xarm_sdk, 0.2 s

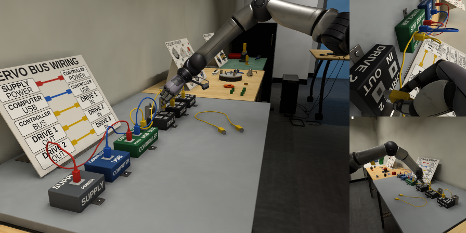R 566 -449 903, 46 -37 -81, 62 78 0, 3, tips 10 28 105, 13 50 106, 6 37 53, -8 36 47. Base. Camera 735 638 1209, -18 -93 -31, -98 19 0
arm.set_servo_cartesian([565.9, -448.7, 903.2, -180.0, 36.0, 141.4])
arm.set_gripper_position(27)
arm.move_thumb(9.9, 28.3, 105.1)
arm.move_index(13.0, 49.6, 106.3)
arm.move_middle(5.7, 37.4, 52.8)
arm.move_ring(-8.4, 36.0, 46.9)
base.move(0.0, 0.0, 0.0)

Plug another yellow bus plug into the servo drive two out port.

arm.set_servo_cartesian([565.0, -448.6, 905.0, -183.2, 35.6, 142.4])
arm.set_gripper_position(0)
arm.move_thumb(13.6, 42.2, 100.7)
arm.move_index(15.2, 35.5, 101.3)
base.move(0.1, 0.0, 0.0)
